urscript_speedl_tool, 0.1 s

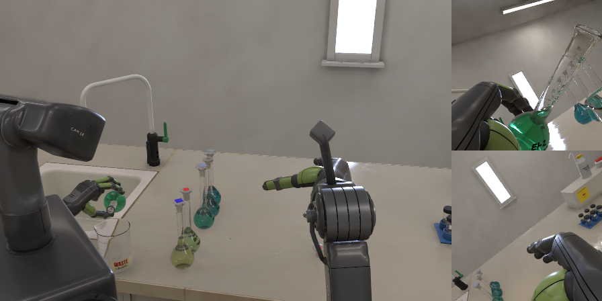R 114 359 740, -56 34 76, 80 -3 60, 96, tips 15 -12 123, 21 106 124, 4 106 125, -13 107 122, -28 104 102. L -313 640 1163, 62 54 56, -36 84 -41, 51, tips 15 -14 124, 24 -79 126, 7 -82 125, -10 -43 56, -22 -42 51. Camera 1641, -1 39 92, 100 1 0

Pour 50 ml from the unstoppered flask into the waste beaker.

speedl(in_tool([0.000, 0.000, 0.000, 0.00, 0.00, 0.00]), a=5) # right
rq_move(0) # right
set_thumb([0.000, 0.000, 0.000]) # right
set_index([0.000, 0.000, 0.000]) # right
set_middle([0.000, 0.000, 0.000]) # right
set_ring([0.000, 0.000, 0.000]) # right
set_little([0.000, 0.000, 0.000]) # right
speedl(in_tool([-0.023, -0.041, 0.005, 0.16, -0.25, 0.24]), a=5) # left
rq_move(158) # left
set_thumb([0.000, 0.000, 0.000]) # left
set_index([0.000, 0.000, 0.000]) # left
set_middle([0.000, 0.000, 0.000]) # left
set_ring([0.000, 0.000, 0.000]) # left
set_little([0.000, 0.000, 0.000]) # left
